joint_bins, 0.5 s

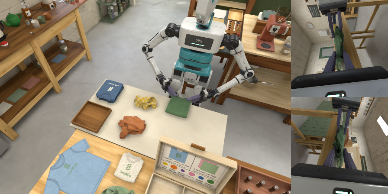R joints -2 45 -58 97 -148 -30 -93, 379 -66 805, 66 75 -4, 7 0 100, 32. L joints 1 44 -59 96 -151 -28 -90, 382 47 804, 62 -78 -5, -7 0 -100, 27. Torso joints 396. Base. Camera 1427 59 2018, -60 -23 -76, -36 93 0

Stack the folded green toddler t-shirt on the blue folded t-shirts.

128 128 128 128 128 128 128 45 128 128 128 128 128 128 128 42 128 128 128 128
